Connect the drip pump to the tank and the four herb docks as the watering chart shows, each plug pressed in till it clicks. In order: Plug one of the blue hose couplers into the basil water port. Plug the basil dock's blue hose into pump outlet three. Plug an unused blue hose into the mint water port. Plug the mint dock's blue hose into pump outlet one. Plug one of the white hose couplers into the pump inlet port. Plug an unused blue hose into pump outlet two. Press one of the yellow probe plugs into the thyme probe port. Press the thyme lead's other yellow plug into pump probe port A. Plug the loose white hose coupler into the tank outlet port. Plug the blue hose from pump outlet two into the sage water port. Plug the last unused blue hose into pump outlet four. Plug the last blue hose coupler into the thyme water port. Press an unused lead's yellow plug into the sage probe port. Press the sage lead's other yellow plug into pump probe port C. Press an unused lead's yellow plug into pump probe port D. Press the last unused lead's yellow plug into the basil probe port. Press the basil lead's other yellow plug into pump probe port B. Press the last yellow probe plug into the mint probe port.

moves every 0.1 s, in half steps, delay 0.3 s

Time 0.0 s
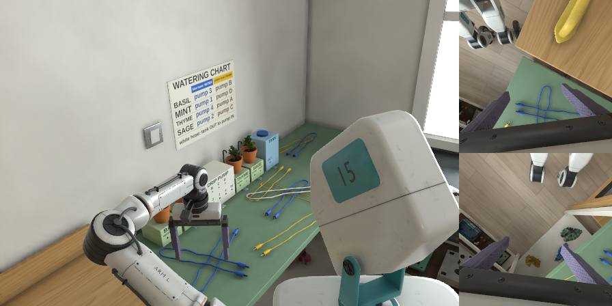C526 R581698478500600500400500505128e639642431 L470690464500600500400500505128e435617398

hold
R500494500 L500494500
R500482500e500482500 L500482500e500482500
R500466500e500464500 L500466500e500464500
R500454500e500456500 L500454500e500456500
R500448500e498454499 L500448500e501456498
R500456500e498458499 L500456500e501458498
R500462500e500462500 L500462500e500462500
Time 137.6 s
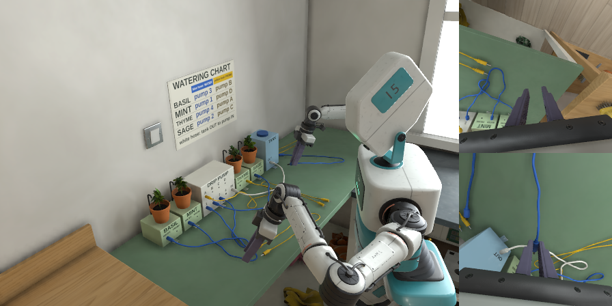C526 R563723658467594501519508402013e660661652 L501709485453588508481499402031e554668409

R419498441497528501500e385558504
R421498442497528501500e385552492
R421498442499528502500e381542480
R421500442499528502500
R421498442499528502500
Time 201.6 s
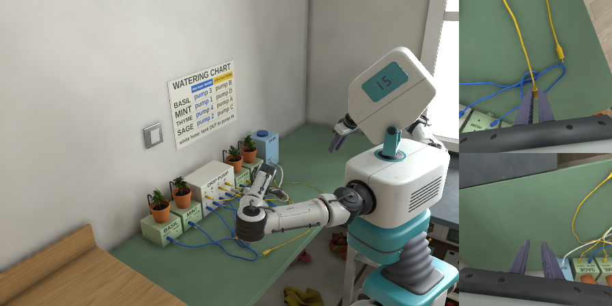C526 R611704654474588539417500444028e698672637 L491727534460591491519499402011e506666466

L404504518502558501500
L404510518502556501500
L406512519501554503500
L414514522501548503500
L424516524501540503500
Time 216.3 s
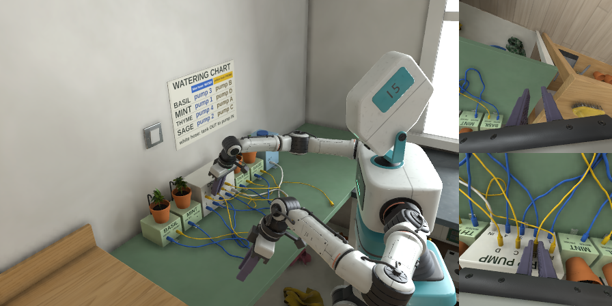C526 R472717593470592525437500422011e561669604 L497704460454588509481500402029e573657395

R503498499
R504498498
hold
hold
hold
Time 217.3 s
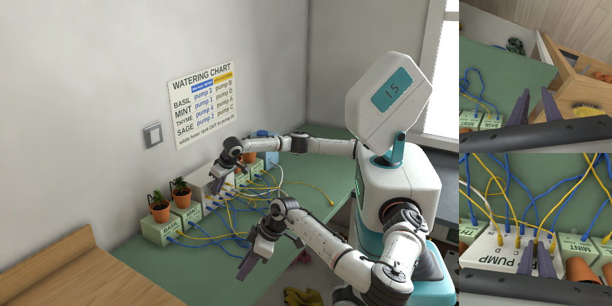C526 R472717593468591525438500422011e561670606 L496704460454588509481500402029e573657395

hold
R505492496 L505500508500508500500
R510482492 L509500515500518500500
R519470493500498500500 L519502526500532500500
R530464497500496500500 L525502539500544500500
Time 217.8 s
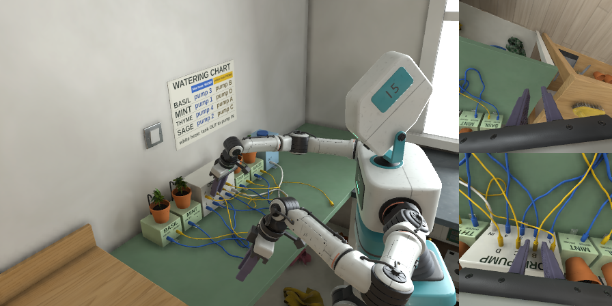C526 R473716592468591525438500422028e562670606 L497704461454588510479500402029e573657395

R544460508500492500500e525482551 L531502549501556498500
R557464521502488501500 L536502555499564497500
R568472535502484501500 L538502556498566499500
R573478545500480500500 L539502559500568500500
R576484552500478500500 L540504557500568500500
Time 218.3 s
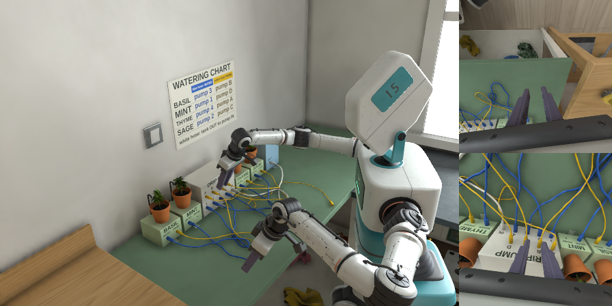C526 R483706593465590524443499418028e567666617 L504705472464589529438500422029e574658394

R578488553502478501500 L538502556498568499500
R578494553502480501500 L538502556498568499500e462488531
R577500550500480500500 L538504556500568500500e464484532
R577506550501478498500 L538502556500566500500
R577508550500478500500 L539504555498566499500
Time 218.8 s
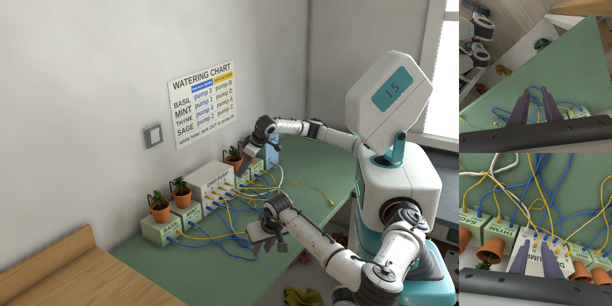C526 R504702607458589518460499408028e586670640 L515706488490589544403500476029e566657400

R570510546500480500500e597504545 L537506554499568502500
R559508538500484500500e585500534 L537508554499568502500
R542506528500490500500e559502518 L537510554500566500500
R526504518501494498500e536502510 L536514555500566500500
R512502507e516500505 L536516553499566502500
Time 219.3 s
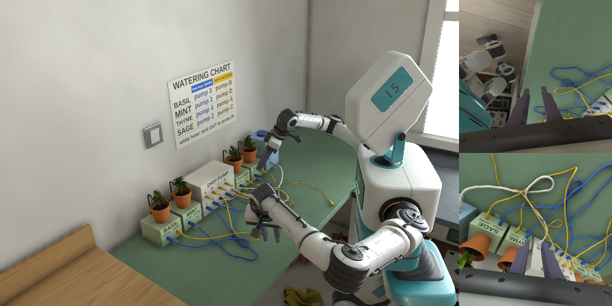C526 R524703620454588510478499402028e612672654 L526707504518590540409500541029e553654413

Re503500502 L536518553499566502500
R500500500500500500500 L536520553499566502500
L536520553502566501500
L536518553502566501500e475506597
L536518553499566502500e484500603
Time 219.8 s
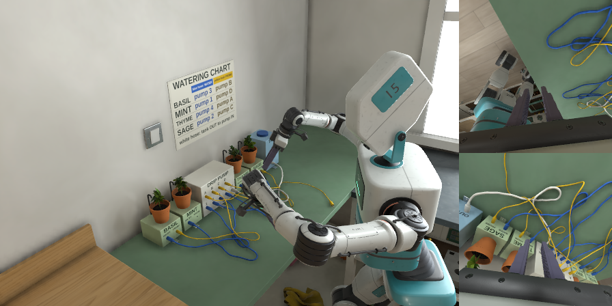C526 R527704622454588509481500402028e617672655 L536711519538590520452501588029e540655437

L536518553501566503500e490504604
L534518552501566503500e497510604
L535518550501566503500e505508602
L535518550502566501500e513508597
L530518547502560501500e518508589
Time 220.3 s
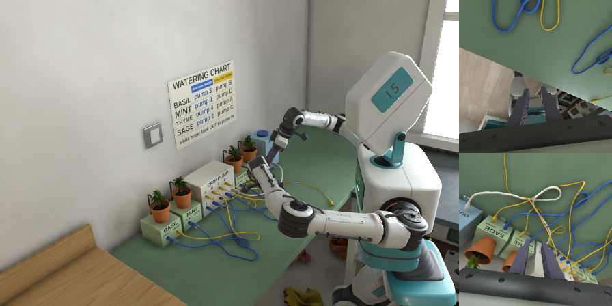C526 R527704622454588509481500402028e617672655 L545716532542591496509501600029e536657459

L527514540502550501500e520504574
L518510528502534501500
R500500500 L510506518502520501500
L505502508500510500500
hold
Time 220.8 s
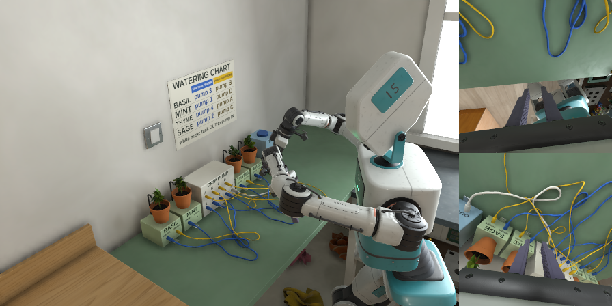C526 R528704622454588509481500402028e617672655 L554720545533591475561500580029e539659486

hold
hold
B500500497
B500500489
B500500478
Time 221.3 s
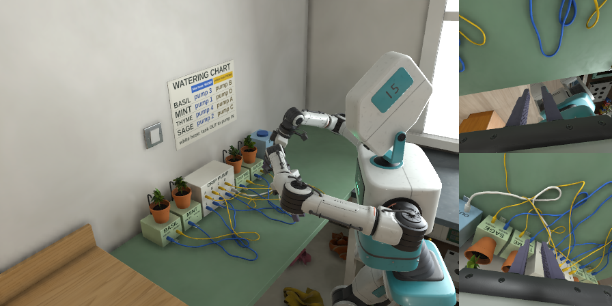C526 R527704622454588509481500402028e617672655 L554721546531591473566500575029e541659490

R501500503 L501500503 B500500467
B500500456
R502500501 B500500447
B500500439
R502500501 B500500433
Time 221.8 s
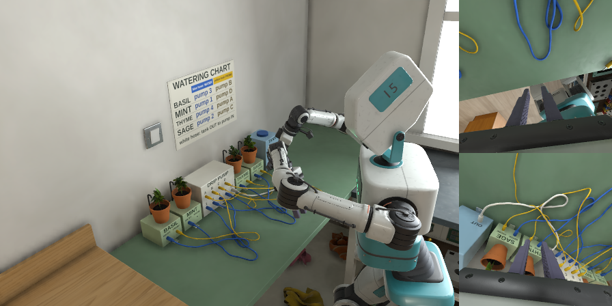C526 R539704633455588514471500404028e631672656 L558721555528591470573500569029e539659500

B500500429
L502500501 B500500426
B500500425
B500500425
B500500428
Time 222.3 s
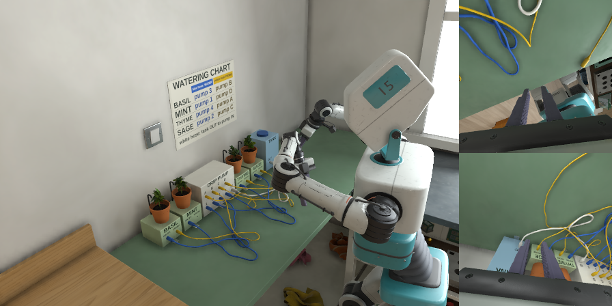C526 R572704654460588525447500415028e668672652 L570721574519591463588500547029e537659526

B500500433
B500500439
B500500446
B500500455
R498500499 L498500499 B500500465
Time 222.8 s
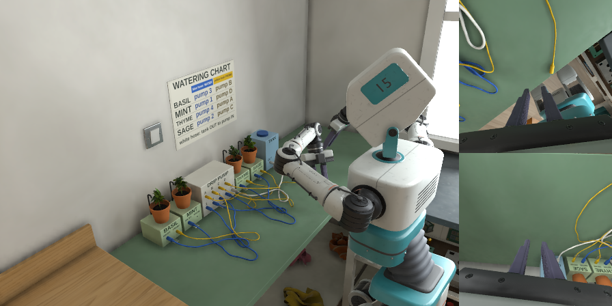C526 R611704666468588535426500432028e703672639 L588721589508591460598500522029e543659552

B500500476
R497500501 B500500488
R497500501 L498500499
hold
hold
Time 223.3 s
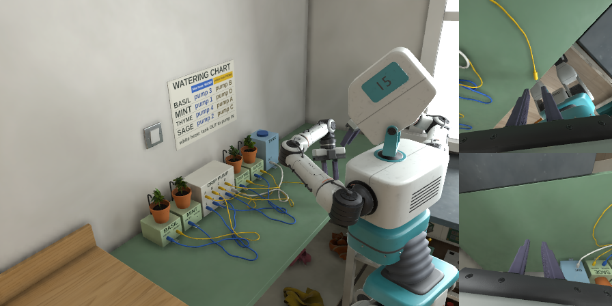C526 R629704668472588538419500442028e717672630 L597721594504591459600500510029e548659563

hold
R500500500 L502516501503500499500
L502534501506500501500
L503550499509500501500
L504556500511500502500
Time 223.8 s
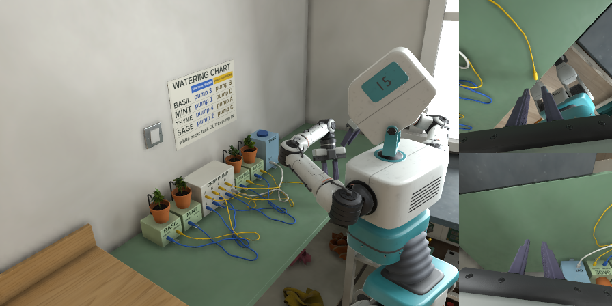C526 R629704668472588538419500442028e716672630 L596721594504591459600500510029e547659562

L503552502509500501500e490514496
L502544501
L500534500503500499500
L500524500
L500512500
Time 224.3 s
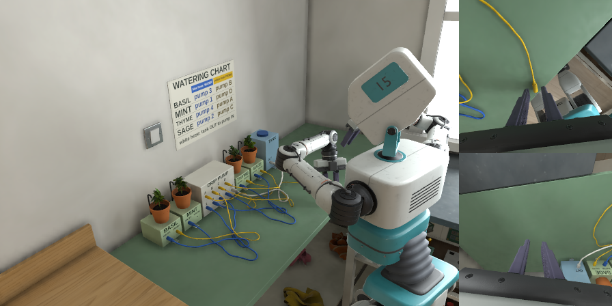C526 R629704668473588538419500442028e716672630 L597736594503594466600500510029e545665562

hold
L500502500500500500471
hold
hold
hold
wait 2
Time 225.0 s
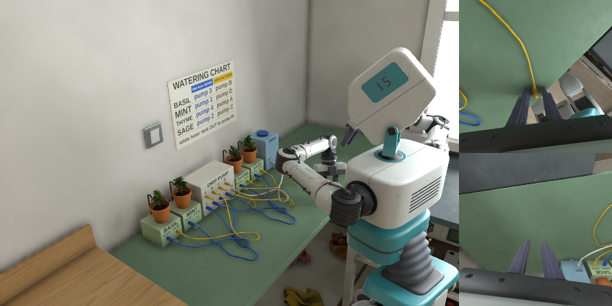C526 R629704668472588538419500442028e716672630 L597739594503594467600500510029e544667562

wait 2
L500492500
L498478499499496502500
L489460498500488500500
L479444496500478500500
L465430492500462500500e454460467
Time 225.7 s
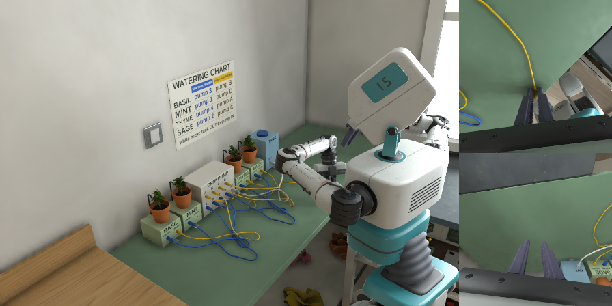C526 R629704668472588538419500442028e716672630 L597738594503594467599500510011e544666562

L453422488498450499500e443454455
L446420485498440499500e438458445
L440422487498436499500e439462439
L440422487498436499500e441464431
L440422487497434501500e450464429
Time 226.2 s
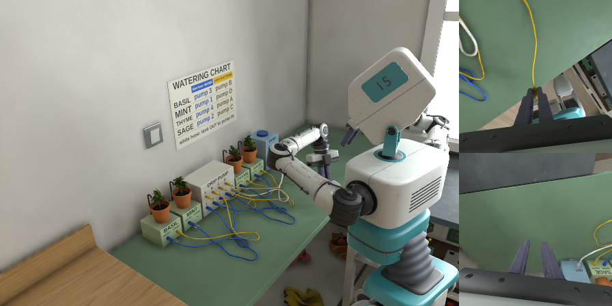C526 R629704668472588538419500442028e716672630 L588720592514595471590500543011e530656551

L438424486499434502500e456464426
L437428484499434502500e460468424
L432442477498434499500e462476418
L425458473498436499500e461486410
L418476466498436499500e464496405
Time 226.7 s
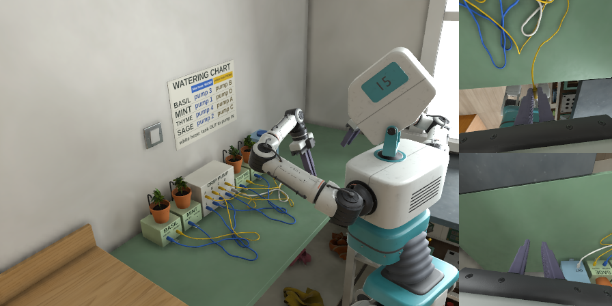C526 R629704668472588538419500442028e716672630 L571698588529595486546500589011e516646530

L414488461497434501500
L411494457499434502500
L410496456499434502500
L410500456499434502500e489516407
L410500456497436501500e496516411
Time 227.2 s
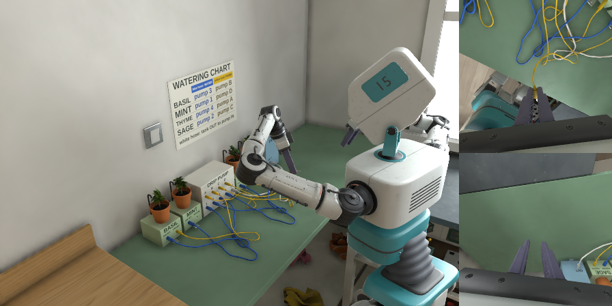C526 R629704668472588538419500442028e716672630 L551690580534594503489500599011e508645508

L409500458498436499500e501520418
L409504460499434502500
L412514467499434502500
L413528477499434502500
L417544489499434502500
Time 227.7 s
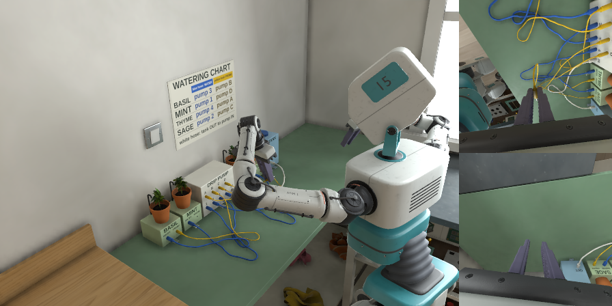C526 R629704668472588538419500442028e716672630 L523690567524594524427501568011e506652478

L419556497499432502500
L421564503500432500500
L422568504500432500500
L421568506501432503500e499508497
L421566506501434503500e498502508
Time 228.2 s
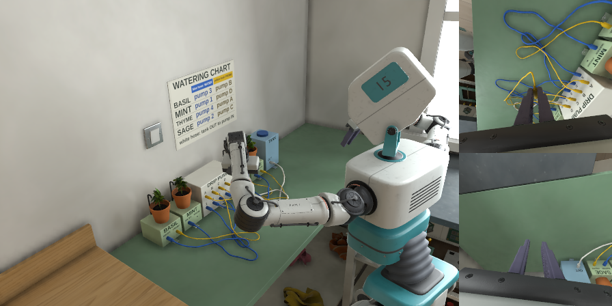C526 R629704668472588538419500442028e716672630 L500701563504594533400501509011e506659469

L423566507502434501500
L423566507500434500500
L426562509499442502500
L433554513501452503500
L445542518502468501500
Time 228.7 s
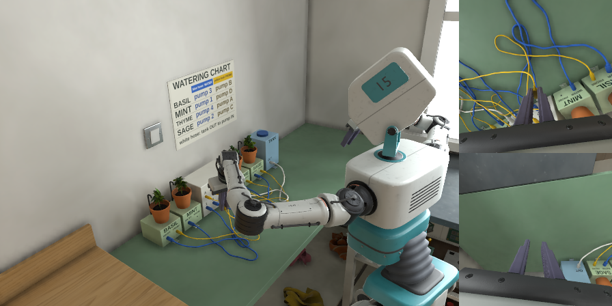C526 R629704668473588538419500442028e716672630 L478720564483594528415501447011e505661472

L457530520502482501500
L472518518
L485510512499498502500
L494504506
hold
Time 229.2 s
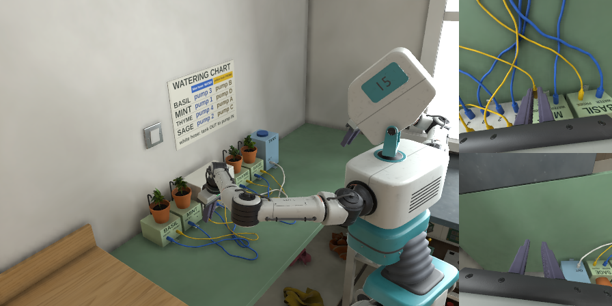C526 R629704668473588538419500442028e716672630 L463732567475594521437501422011e503662482

hold
hold
L495498504
L489498507e500492512
L486500510
L485500512
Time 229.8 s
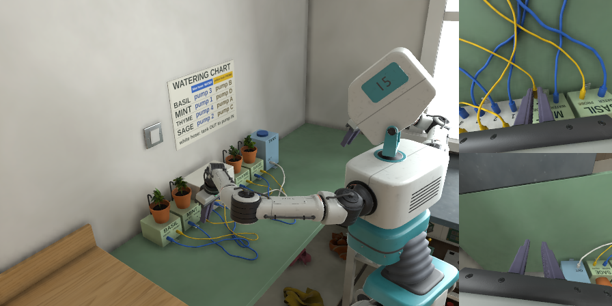C526 R629704668472588538419500442028e716672630 L461733569474594521438500422011e503662484

L485500512
L483496513
L482496515
L479496515
L478496517
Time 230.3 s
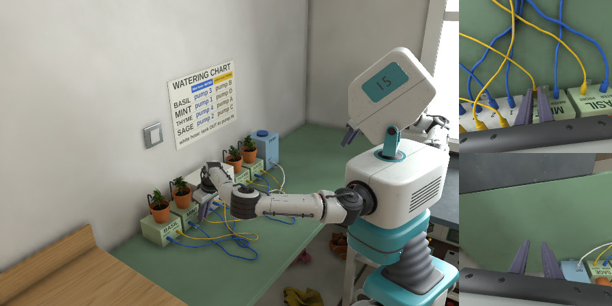C526 R629704668472588538419500442028e716672630 L458733572475595520437500422011e502661489

L479496515
L480496513
L483496513
L492496505
L501498498
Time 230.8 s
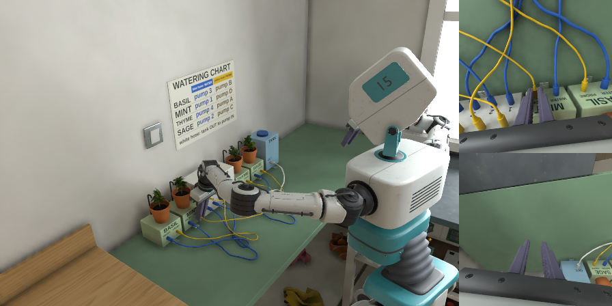C526 R629704668472588538419500442028e716672630 L456733573477595519437500422011e502661492

L502498497
hold
hold
L504496498500500500518
hold
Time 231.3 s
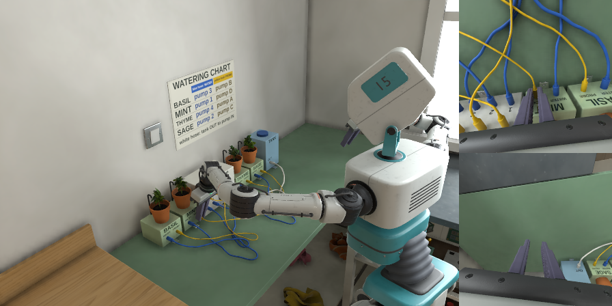C526 R629704668473588538419500442028e716672630 L456733573474594521437500422011e502662490

hold
L501498498
hold
hold
hold
L504492498
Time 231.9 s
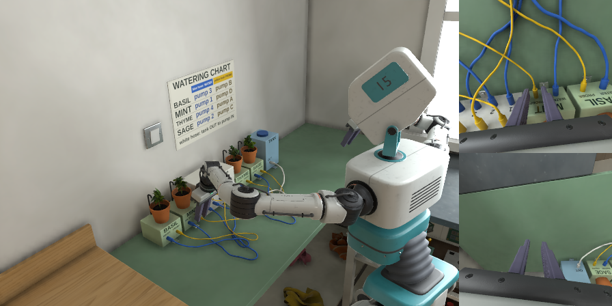C526 R629704668472588538419500442028e716672630 L456733572474594521437500422029e502661489

L509482494
L518468485
L524456480502500501540
L534446472503500502540e508486453
L544440463504500505540e510488445
